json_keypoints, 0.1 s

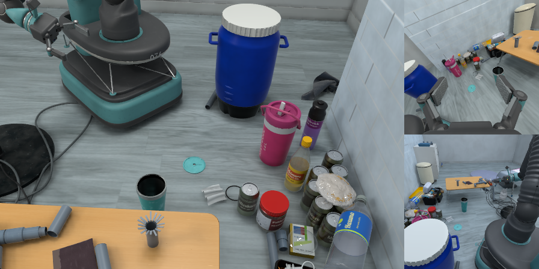R 350 -315 509, 88 40 -27, 32 -90 -28, 96. Camera 1256 -694 1015, -52 52 -68, 68 73 3
{"arm": {"points": [244.5, -362.6, 541.1, 331.3, -262.6, 525.4, 368.7, -367.5, 492.8]}}

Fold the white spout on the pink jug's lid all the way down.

{"arm": {"points": [278.7, -322.2, 536.0, 361.4, -220.1, 513.4, 401.6, -325.0, 484.6]}}
